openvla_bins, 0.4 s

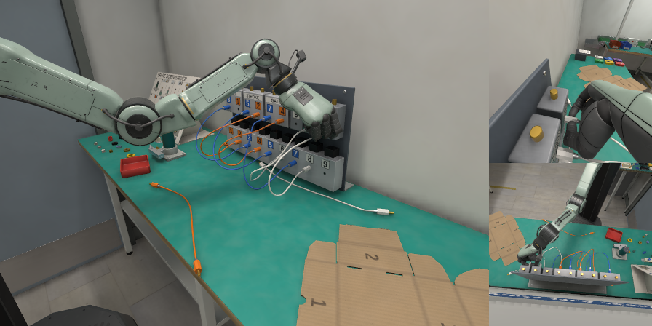R 216 -74 783, 39 65 66, 52 43 -74, 0, tips 19 42 128, 24 69 131, 8 54 76, -14 52 67. Base. Camera 1194, -5 -91 -41

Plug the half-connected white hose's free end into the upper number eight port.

125 129 125 128 128 128 0 122 113 136 124 145 138 128 128 128 128 128 128 128 128 128
